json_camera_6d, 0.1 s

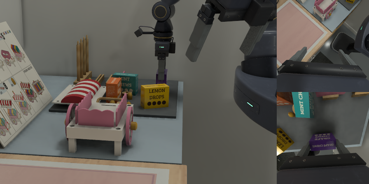R 84 -67 1566, -1 96 29, 11 -28 95, 82. L 138 -71 727, -26 74 62, 85 -13 52, 110. Base. Camera 444, 2 -96 -28
{"right": {"position": [0.084, -0.067, 1.566], "rotation": [-0.994, -0.041, 0.098, 0.106, -0.283, 0.953], "gripper": 0.082}, "left": {"position": [0.138, -0.071, 0.727], "rotation": [-0.461, -0.662, 0.590, 0.847, -0.131, 0.515], "gripper": 0.110}, "base": [0.000, 0.000, 0.000]}

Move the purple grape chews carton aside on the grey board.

{"right": {"position": [0.084, -0.064, 1.566], "rotation": [-0.994, -0.042, 0.098, 0.106, -0.283, 0.953], "gripper": 0.072}, "left": {"position": [0.138, -0.071, 0.728], "rotation": [-0.461, -0.662, 0.590, 0.847, -0.131, 0.515], "gripper": 0.110}, "base": [0.000, 0.000, 0.000]}
